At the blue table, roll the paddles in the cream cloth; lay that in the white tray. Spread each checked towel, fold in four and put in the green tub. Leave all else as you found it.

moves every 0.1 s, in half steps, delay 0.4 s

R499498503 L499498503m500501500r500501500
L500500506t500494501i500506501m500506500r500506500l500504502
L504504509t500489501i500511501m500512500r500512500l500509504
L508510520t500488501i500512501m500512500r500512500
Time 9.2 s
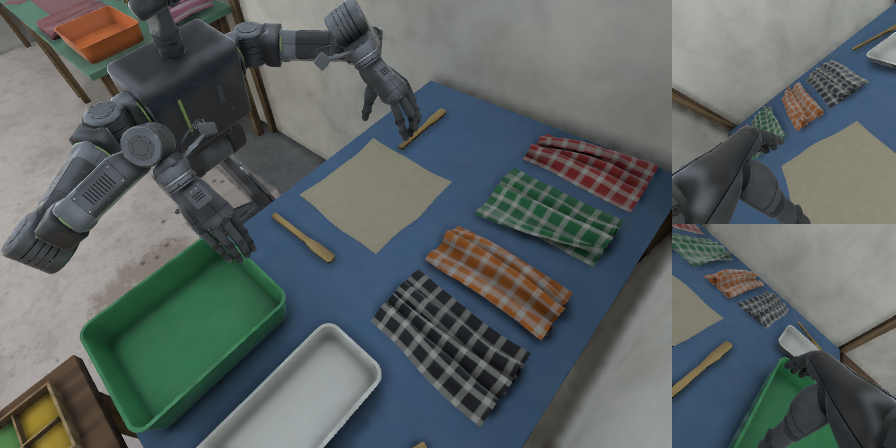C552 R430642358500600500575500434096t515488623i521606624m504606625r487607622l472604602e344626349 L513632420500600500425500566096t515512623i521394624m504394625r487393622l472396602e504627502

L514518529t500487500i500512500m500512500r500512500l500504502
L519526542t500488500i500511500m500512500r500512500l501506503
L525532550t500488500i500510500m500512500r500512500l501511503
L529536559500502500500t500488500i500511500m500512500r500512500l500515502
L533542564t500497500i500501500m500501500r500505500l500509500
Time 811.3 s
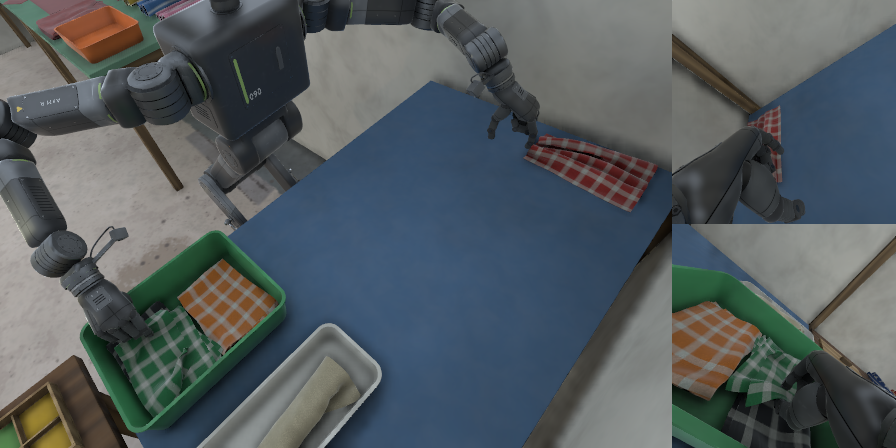C552 R381672322517597484570477432000t515538623i516556624m506545564r490542557l478541552e318594401 L588656427500600500415500552047t515496624i515411626m506456574r490460566l479461560e551614517

R503500497
hold
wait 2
R506490498501500502500
R510482492
R518468486502500506500
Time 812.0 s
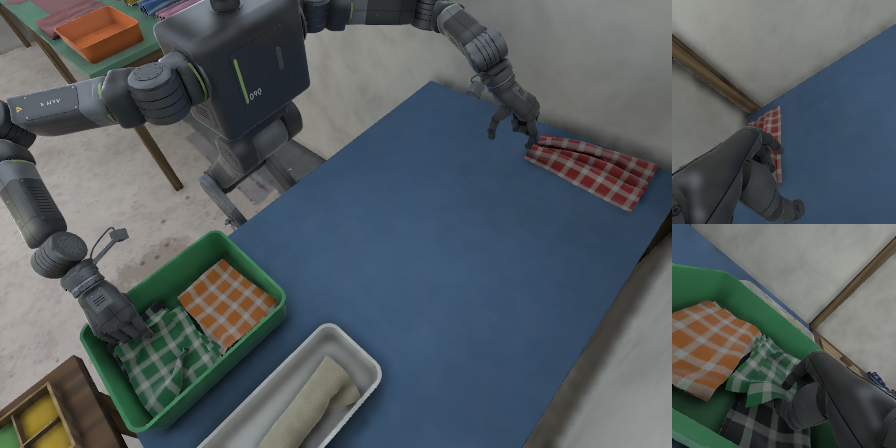C552 R381672321516597484570477432000t515538623i516556624m506545564r490542557l478541552e318594401 L588656426500600500415500552047t515496624i515411626m506456574r490460566l479461560e551614517

R522460480505500507500
R528452478507500506500
R529448475507500506500
R531446474505500507500
R532446474505500507500
R535442470505500507500
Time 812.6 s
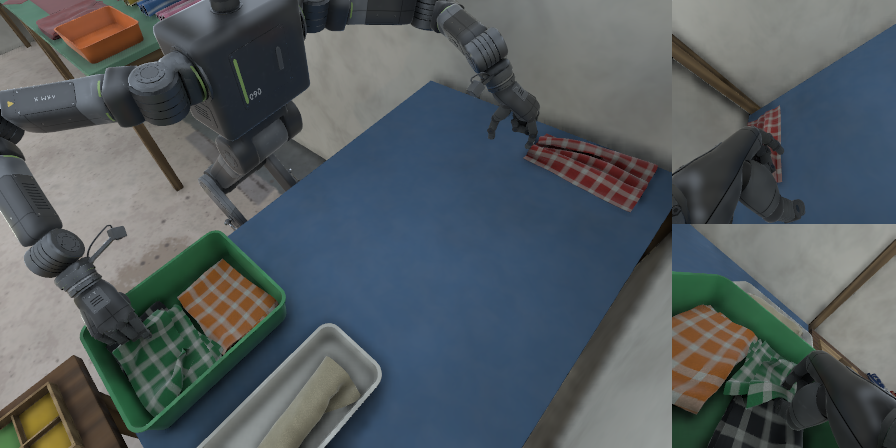C552 R384666318513598487570481431000t515538623i516556624m506545564r490542557l478541552e321584393 L588656426500600500415500552047t515496624i515411626m506456574r490460566l479461560e551614517

R536436468507500506500
R538430467507500506500
R538426467504502505500
R541416464505500507500
R541408464505500507500
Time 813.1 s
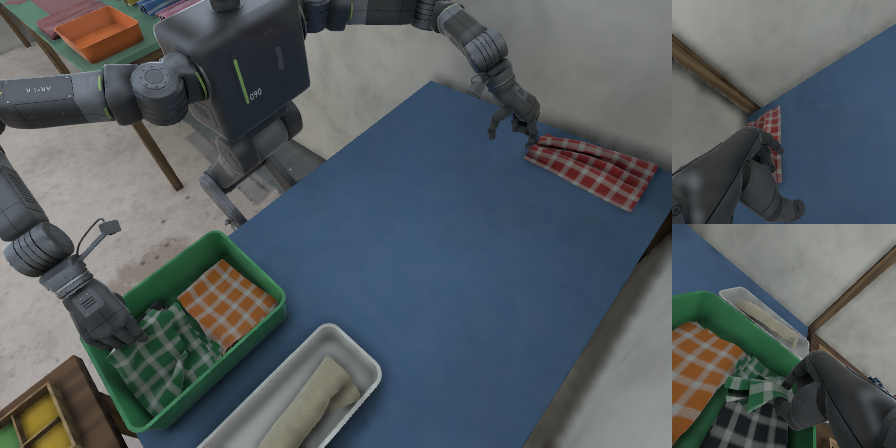C552 R391653312508599492571488431000t515538623i516556624m506545564r490542557l478541552e325576385 L588656426500600500415500552047t515496624i515411626m506456574r490460566l479461560e551614517

R541402464507500506500
R539408469504500505500
R532422474503500503500
R526436479
R521448483501500502500
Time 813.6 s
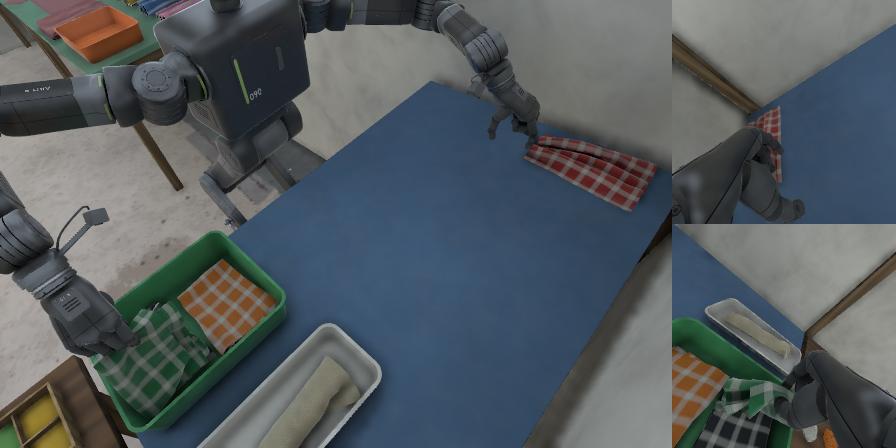C552 R401633303503600497571496430000t515538623i516556624m506545564r490542557l478541552e329577376 L588656426500600500415500552047t515496624i515411626m506456574r490460566l479461560e551614517

R520456485501500502500
R516468491
R510476494
hold
hold
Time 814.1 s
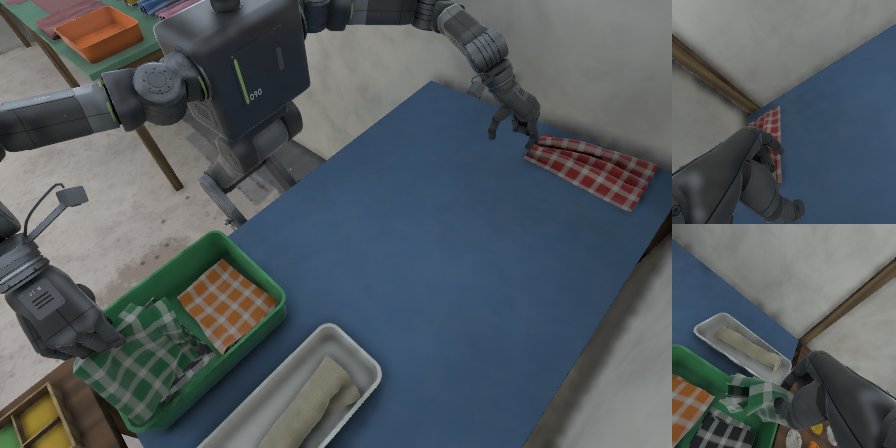C552 R407617297501600499571499430000t515538623i516556624m506545564r490542557l478541552e335580367 L588656426500600500415500552047t515496624i515411626m506456574r490460566l479461560e551614517

R501498502
hold
hold
hold
hold
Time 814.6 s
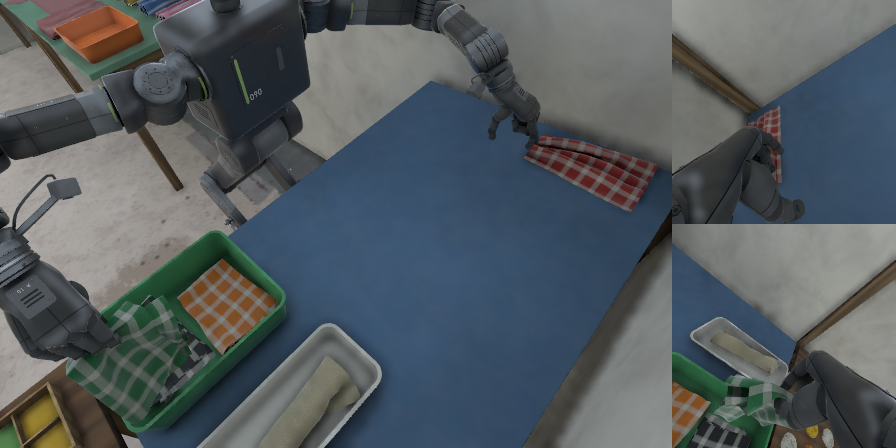C552 R409613296500600500571499430000t515538623i516556624m506545564r490542557l478541552e336581365 L589656426500600500415500552047t515496624i515411626m506456574r490460566l479461560e551614517

hold
hold
hold
hold
hold
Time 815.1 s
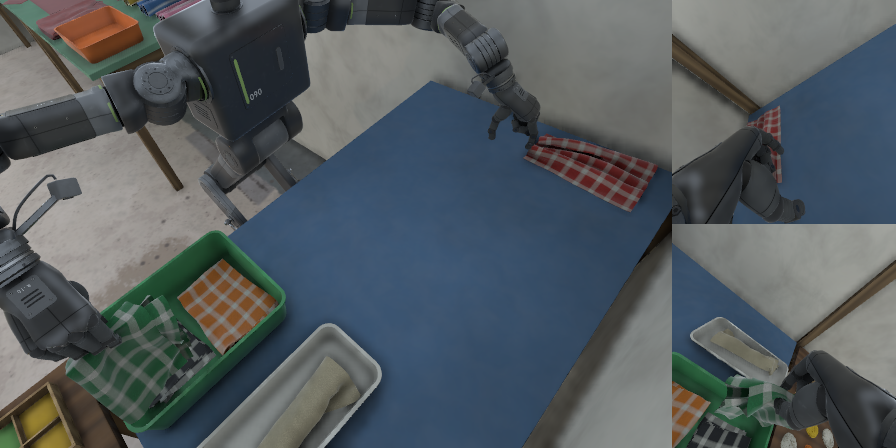C552 R409613296500600500571499430000t515538623i516556624m506545564r490542557l478541552e336581365 L589656426500600500415500552047t515496624i515411626m506456574r490460566l479461560e551614517

hold
hold
hold
hold
hold
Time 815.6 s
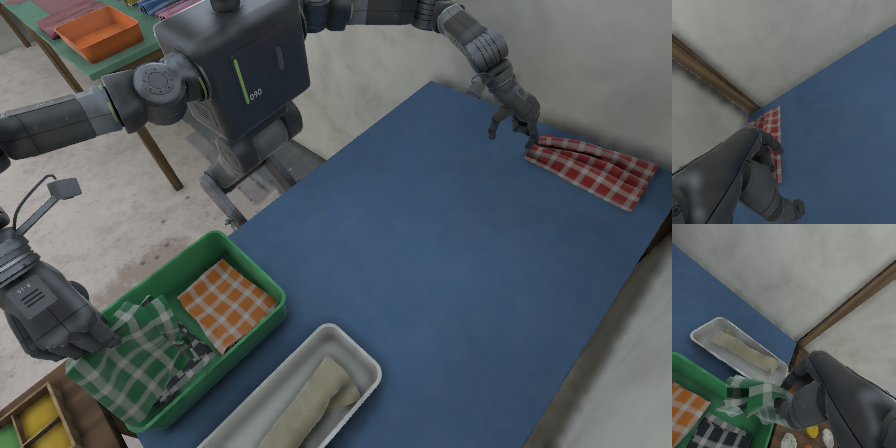C552 R409613296501600500571499430000t515538623i516556624m506545564r490542557l478541552e336581365 L589656426500600500415500552047t515496624i515411626m506456574r490460566l479461560e551614517

hold
hold
hold
hold
hold
